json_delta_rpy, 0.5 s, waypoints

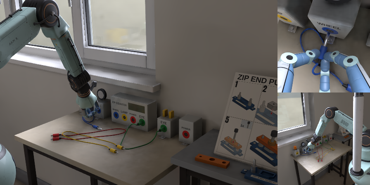R 599 220 43, 43 32 -84, -7 -92 -39, 5, tips 0 -17 145, 5 5 145, -5 6 142. Base. Camera -389 -1087 653, 68 67 -30, 70 -72 -3

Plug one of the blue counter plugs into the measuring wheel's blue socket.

{"arm": {"position": {"x": 11.3, "y": -0.2, "z": 0.0}, "rotation": {"roll": -0.1, "pitch": -0.1, "yaw": 0.3}, "grip": 0.10, "thumb": {"thumb_x": 0.0, "thumb_y": 22.9, "thumb_z": -12.9}, "index": {"index_x": -24.2, "index_y": -16.9, "index_z": -22.2}, "middle": {"middle_x": 19.2, "middle_y": -13.9, "middle_z": -15.2}}, "base": {"forward": -0.2, "left": -0.2, "turn_left": 0.0}}
